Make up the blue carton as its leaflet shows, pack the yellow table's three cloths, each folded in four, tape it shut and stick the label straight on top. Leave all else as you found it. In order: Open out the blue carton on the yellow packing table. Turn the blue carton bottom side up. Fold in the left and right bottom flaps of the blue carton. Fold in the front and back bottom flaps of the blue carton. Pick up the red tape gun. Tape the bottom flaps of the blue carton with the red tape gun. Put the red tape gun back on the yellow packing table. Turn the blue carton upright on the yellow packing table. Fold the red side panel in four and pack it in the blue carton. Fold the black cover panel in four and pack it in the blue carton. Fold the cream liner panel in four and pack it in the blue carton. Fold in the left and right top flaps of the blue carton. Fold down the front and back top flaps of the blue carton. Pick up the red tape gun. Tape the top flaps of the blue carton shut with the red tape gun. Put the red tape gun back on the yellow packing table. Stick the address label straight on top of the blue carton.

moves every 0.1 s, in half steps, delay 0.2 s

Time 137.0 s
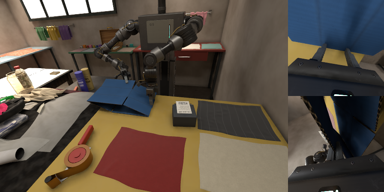C533 R459618478522524405506596526003e392583574 L504638440500600500529500596060e556537451

R511480495e495492489 L498502499501500508500
R522460494e497492483 L497500500504500515500
R531450491e501496478 L500500500506500522500
R537452490 L502502501507500525500
R543454489 L503502500508500523500
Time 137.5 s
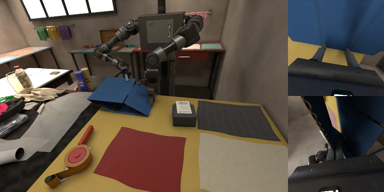C533 R462612477522524405506596526003e393582572 L504637440491600502529500596060e563537448

R544456487 L503502500508500523500
R547458487 L503502500508500523500
R549462486 L503502500508500523500
R554466487 L503504500508500523500
R551472487 L503504500506500522500
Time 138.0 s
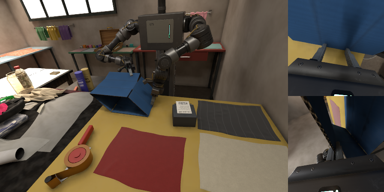C533 R473600474522523405507597525003e398589564 L506637440472596508529500596060e579541444

R536484491 L500504500505502513500
R517494497
L496502502502500501500
hold
hold
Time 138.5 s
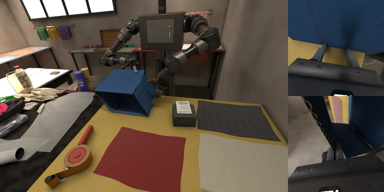C533 R479596472522523405507597525003e405596559 L506637439462592511529501596060e587544443

R526492494 L500502500503502510500
R548484488e542532461 L503502500507502517500
R562482485e566548456 L504504501508500523500
R565486485 L504504501508500523500
R562492485 L504504501508500523500
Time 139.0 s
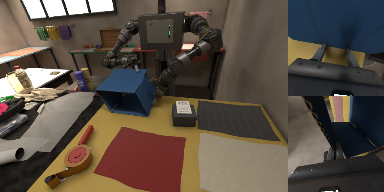C533 R486594470522523405507597525003e414602554 L507637439453587514529501596060e593547443

R562496485 L501500498508502523500
R562500485 L503502500506502519500
R559502486 L504502498503500512500
R540504492 L503502500503500507500
R516502499
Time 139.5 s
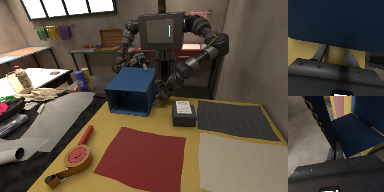C533 R501592466522522405507597524003e438616550 L508638439439577519530500596060e603554445

hold
hold
hold
R518504496 L503500500
R530506492
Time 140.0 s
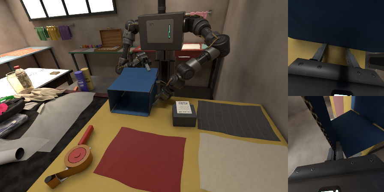C533 R503592466523522405507597525003e441617550 L508638439438577519529500596060e603554445

R539508491e539508484 L503502500
R536506491e534506483 L503502500
R523504495e523504489
Re506502495
L500498500
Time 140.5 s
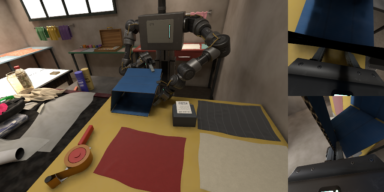C533 R511594464523523405507597525003e450619548 L509638439438577519529500596060e604554445

hold
hold
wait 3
R502500501
hold
hold
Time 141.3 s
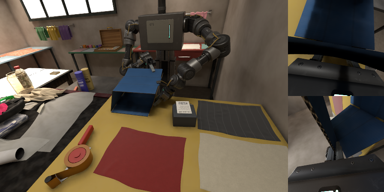C533 R511593464523523405507597525003e450619547 L509638439439577519530500596060e604554445

R491496506
R480494508
R474494509
R477496508
R487498505
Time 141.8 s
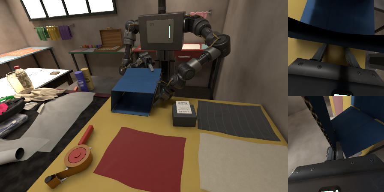C533 R507592465523523405507597525003e447619548 L509638439438577519530500596060e604554445

hold
hold
hold
hold
R490500503
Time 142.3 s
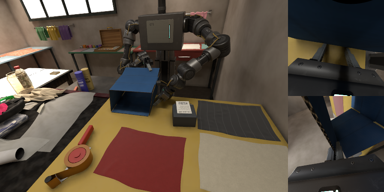C533 R506592466523523405507597525003e445618549 L509638439438577519530500596060e604554445

R479498505
R473498507
R475500507
R485500504
hold
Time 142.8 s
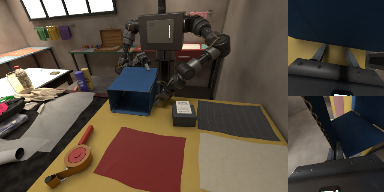C533 R501592467523522405507597525003e438616550 L509638439438577519530500596060e604554445

hold
hold
hold
hold
R500498500 L523482502497500490470
R500494500 L549462503494500481500e521442491
